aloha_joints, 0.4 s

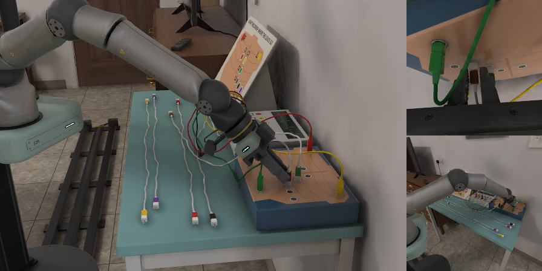R joints 16 60 22 64 -8 17 -19, 853 -17 76, 66 16 -73, -24 97 0, 15. Torso joints 443. Base. Camera 1130 -918 567, -42 82 -39, 89 45 -3
[0.277, 1.050, 0.388, 1.124, -0.136, 0.297, -0.326, 0.13, 0.443, 0.000, 0.000, 0.000]

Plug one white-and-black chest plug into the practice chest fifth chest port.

[0.307, 0.915, 0.401, 1.202, -0.170, 0.407, -0.384, 0.14, 0.443, 0.000, 0.000, 0.000]
